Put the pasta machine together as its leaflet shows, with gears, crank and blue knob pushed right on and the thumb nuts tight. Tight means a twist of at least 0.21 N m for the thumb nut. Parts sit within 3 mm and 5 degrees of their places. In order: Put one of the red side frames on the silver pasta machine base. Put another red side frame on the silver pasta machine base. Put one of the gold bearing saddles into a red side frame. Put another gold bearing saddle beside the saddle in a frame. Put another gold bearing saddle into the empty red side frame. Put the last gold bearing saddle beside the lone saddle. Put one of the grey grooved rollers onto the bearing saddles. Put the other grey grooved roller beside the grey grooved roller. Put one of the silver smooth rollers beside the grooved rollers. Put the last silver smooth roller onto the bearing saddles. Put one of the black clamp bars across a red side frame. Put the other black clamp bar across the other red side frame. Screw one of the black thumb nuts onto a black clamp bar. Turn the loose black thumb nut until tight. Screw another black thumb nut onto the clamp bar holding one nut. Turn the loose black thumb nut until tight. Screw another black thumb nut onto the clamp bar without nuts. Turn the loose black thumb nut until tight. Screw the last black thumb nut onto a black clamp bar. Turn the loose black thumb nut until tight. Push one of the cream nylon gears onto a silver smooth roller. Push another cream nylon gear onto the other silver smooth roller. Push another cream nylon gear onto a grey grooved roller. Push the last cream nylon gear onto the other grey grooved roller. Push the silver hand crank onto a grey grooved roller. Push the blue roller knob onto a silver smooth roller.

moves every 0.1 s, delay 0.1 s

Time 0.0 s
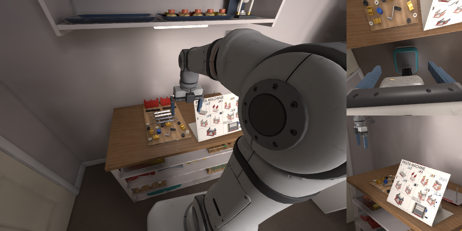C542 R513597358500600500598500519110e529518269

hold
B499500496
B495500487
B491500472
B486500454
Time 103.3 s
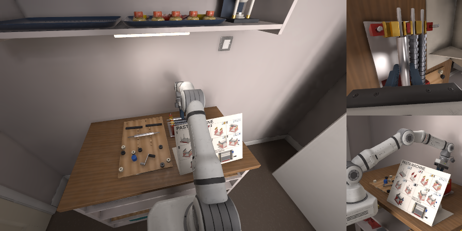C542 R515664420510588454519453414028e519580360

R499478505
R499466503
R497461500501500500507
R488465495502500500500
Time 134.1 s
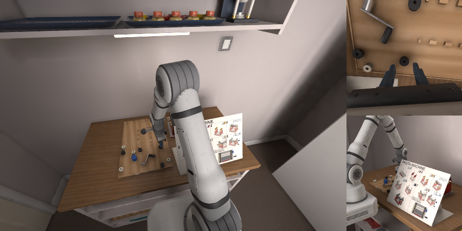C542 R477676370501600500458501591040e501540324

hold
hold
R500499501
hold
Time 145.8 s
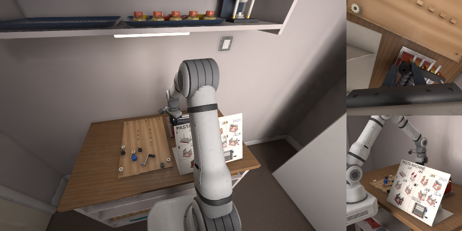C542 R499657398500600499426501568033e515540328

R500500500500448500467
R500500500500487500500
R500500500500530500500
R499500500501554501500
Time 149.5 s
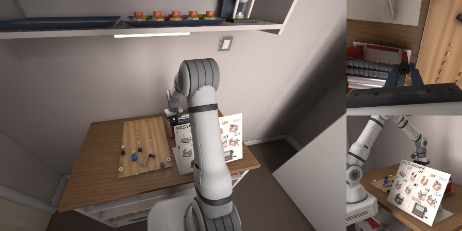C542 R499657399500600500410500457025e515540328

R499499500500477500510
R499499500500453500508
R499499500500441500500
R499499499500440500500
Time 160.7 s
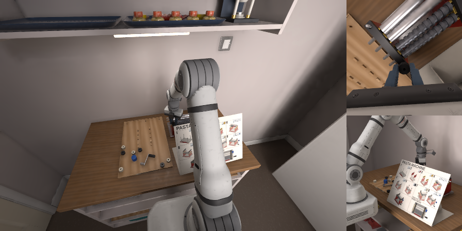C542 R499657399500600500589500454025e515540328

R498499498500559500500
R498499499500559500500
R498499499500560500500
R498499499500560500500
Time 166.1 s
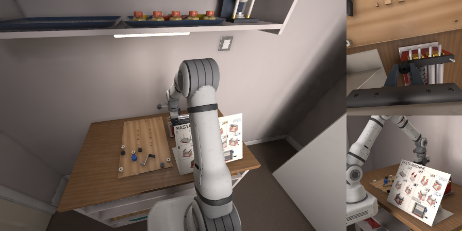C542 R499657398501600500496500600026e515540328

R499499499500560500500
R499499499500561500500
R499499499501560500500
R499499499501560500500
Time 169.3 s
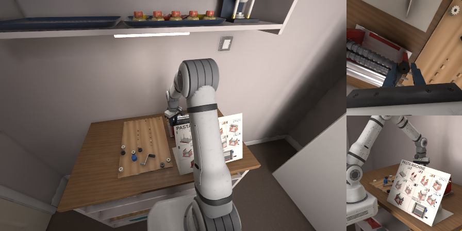C542 R499657398501600500429500430036e515540328

R500497500
R499487500500499500500
R496476498500497500504
R485473493500492500500
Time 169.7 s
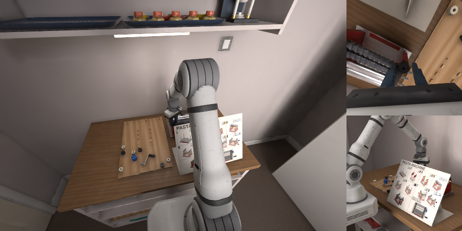C542 R499656398501600500428500430036e515539327

R472479486500488500500
R458490480500482500500
R451499477500477500500
R448506475500472500500
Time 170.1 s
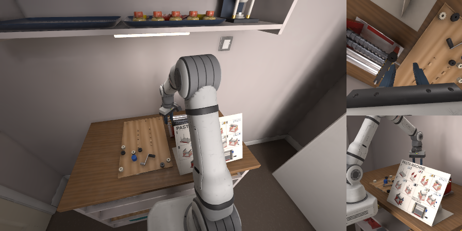C542 R489647394501600500441501420040e512535321

R447510475499470500500
R448514475499468501500
R448516476499467501500
R450518476500466501500
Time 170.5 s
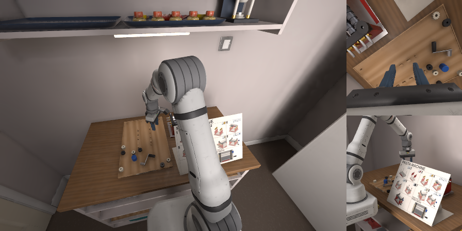C542 R467651384501600500478500402040e502536318

R449519476500466500500
R450520476499466500500
R450521477499467501500
R451522477500469501500
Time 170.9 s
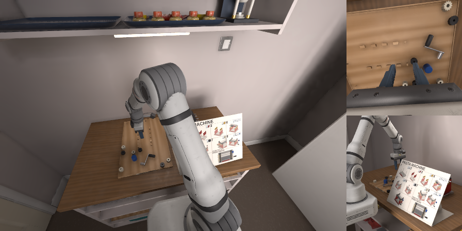C542 R447659374501600500526500404040e490540318

R451522477500471501500
R452524477500474501500
R455525479499477500500
R466525484499483500500
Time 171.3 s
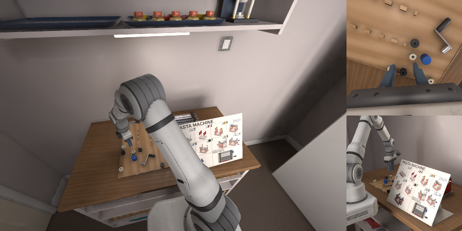C542 R427668365501600500563500422040e478548317

R479522490500489501500
R491514495
hold
R500499500500500500500
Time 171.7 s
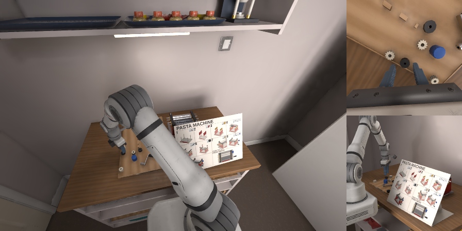C542 R417677359501600500576499435040e470554317

hold
hold
R500509499
R500519499
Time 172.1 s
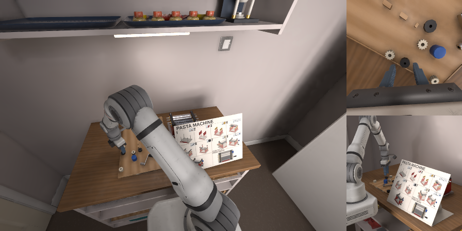C542 R417677359501600500576499435040e469554317

R500523499
R500519500
R501510500500500501500
hold
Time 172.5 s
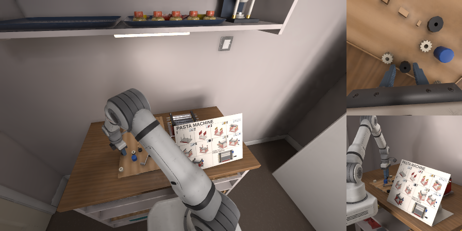C542 R417684359501600500576499435040e467559319

R500500500
hold
R500500499500500500460
hold
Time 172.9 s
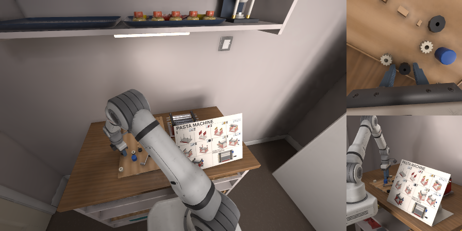C542 R417685359500600500576500435040e467559319

R500499500
hold
hold
hold
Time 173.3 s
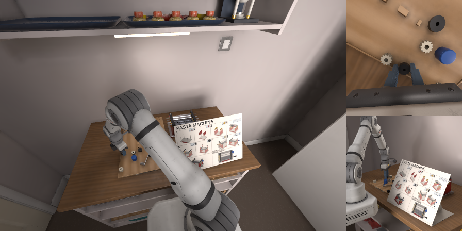C542 R417685359500600500576500435027e467559319

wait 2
R502488501500498500500
R504476503500495500500
R513469511500489500500
R524471520500482500500
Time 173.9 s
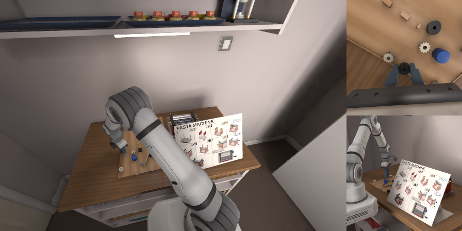C542 R418679360500600500579500439027e469556318

R532473529500475500500
R537474532500470499500
R538476533500466499500
R538478533500463500500
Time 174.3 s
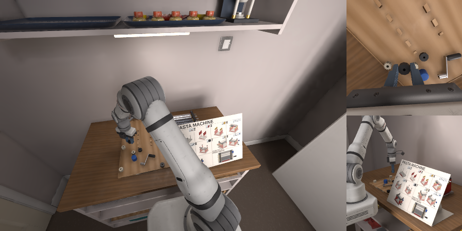C542 R433667373500600499597500477027e481548321

R538479533500462500500
R538480533501461500500
R537481532501460499500
R536483532500460499500
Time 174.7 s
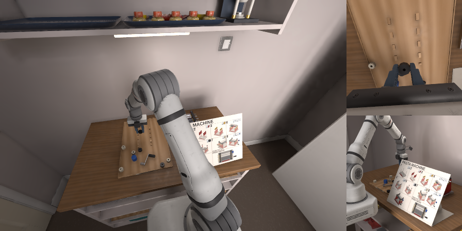C542 R446660385500600500597501524027e489546324

R536483531500460500500
R536484532500460500500
R537484532501459500500
R538485533501459500500
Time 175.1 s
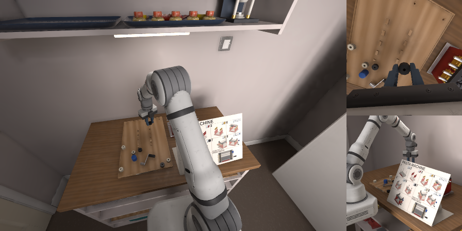C542 R463652400500600499564501577027e499545329

R539486534500460500500
R541487535500462499500
R541490536500464499500
R541494536500467500500
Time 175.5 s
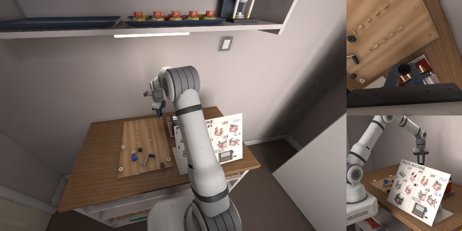C542 R477648412500600499521501598027e505547333

R539500534501472500500
R534508529501478500500
R522515519501485500500
R510517509500492500500
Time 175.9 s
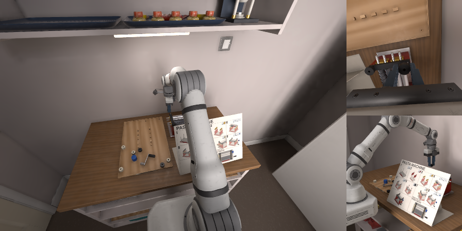C542 R492649425500600499485501599027e511553341

R503512502
R500504500500499499500
hold
hold
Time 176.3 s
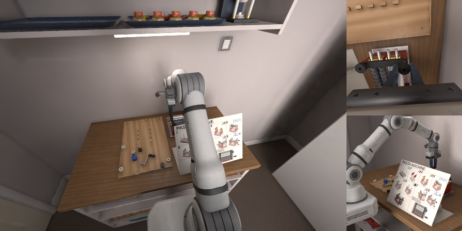C542 R493653427500600499480501598027e512556344

hold
R500502500
R500504500
R499505500
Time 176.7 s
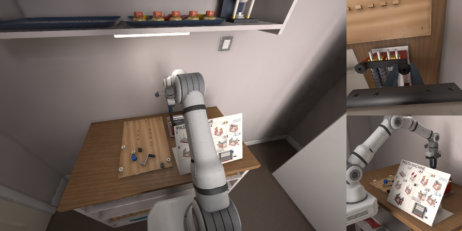C542 R493653427500600499480501598027e512556344

R500505500501500501500
R500505499
R500504499
R500504500
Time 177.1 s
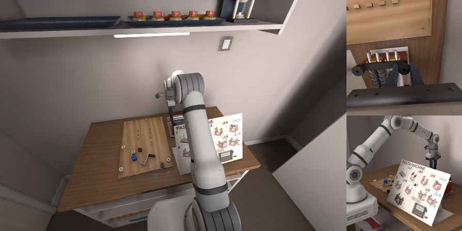C542 R493656426500600500480500598027e512556345

R500505500
hold
hold
R500500500500522500500
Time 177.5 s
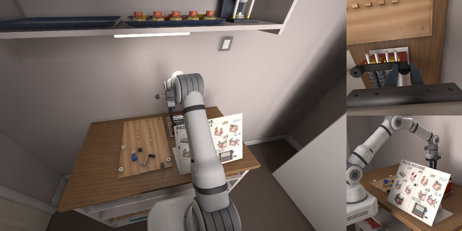C542 R493657427500600500480500598026e512557345

R500500500500545500500
R500500500500557500500
R500500500500557500500
R500500500500558500500
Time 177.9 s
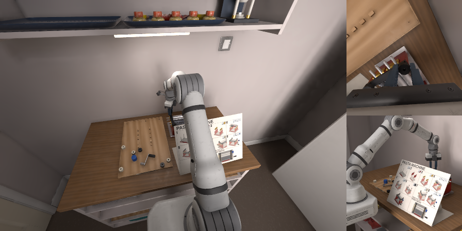C542 R493657427500600500547500588026e512557345

R500500499500558500500
R500500499500558500500
R500500499500558501500
R500500499500558501500
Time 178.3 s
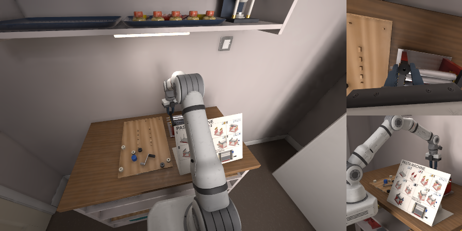C542 R493657427500600500597500526026e512557345

R499500499500558500500
R499500499499558500500
R499500499500558501500
R499500499500558501500
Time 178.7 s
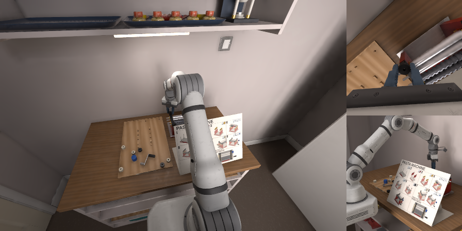C542 R493657427500600500590500457026e512557345

R499500499500558501500
R499500499500558501500
R499500499500558501500
R499500500500558501500
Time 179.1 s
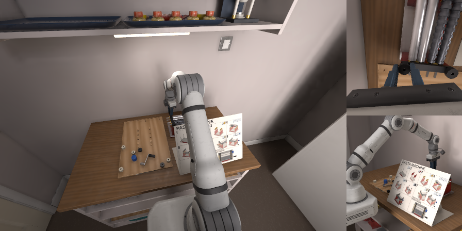C542 R493657427500600500531500405026e512557345

R499500500500557501500
R499500500500557500500
R499500500500558500500
R499500500501558500500
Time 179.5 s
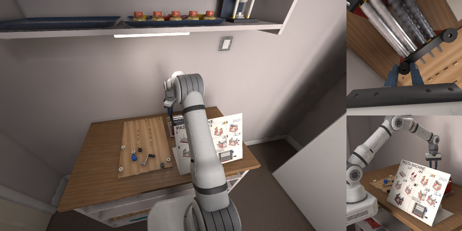C542 R493657427500600499444500417026e512557345

R499500500501554500500
R499500500500536500500
hold
hold
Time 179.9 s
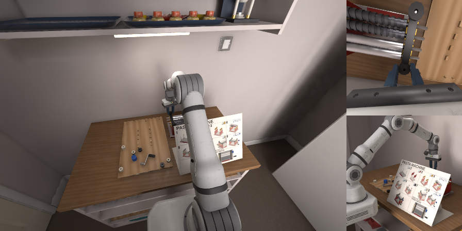C542 R493657426500600499410500456026e512557345

hold
R499500500501477500510
R499500500501454500507
R499500500500441500500
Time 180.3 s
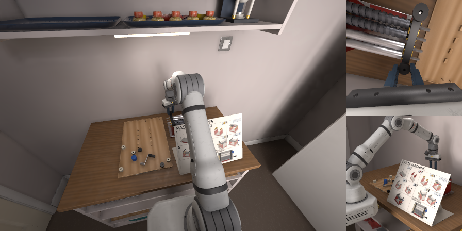C542 R493657426500600500420500440027e512557345

R500499500500439500500
R500499500500440500500
R500499500500441500500
R500500500500441500500
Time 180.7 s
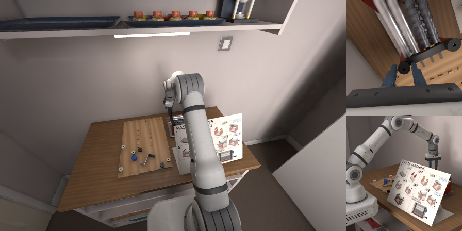C542 R493657426500600500491500400033e512557345

R501500500500440500500
R501500500500440500500
R500499500500441500500
R500500500500441500500
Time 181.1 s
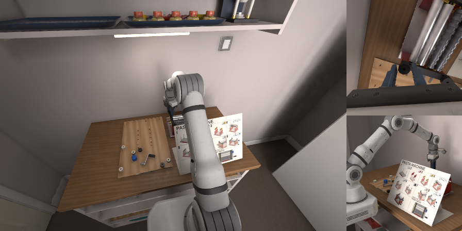C542 R493657427500600500568500427033e512557345

R500500500500441500500
R500500500500441500500
R500500500500441500500
R500500500500440500500
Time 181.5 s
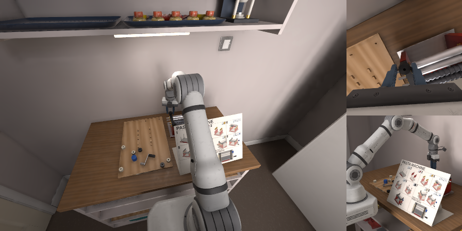C542 R493657427500600500600500500033e512557345

R500499499500440500500
R500499499500441500500
R500500500500441500500
R500500500501441500500
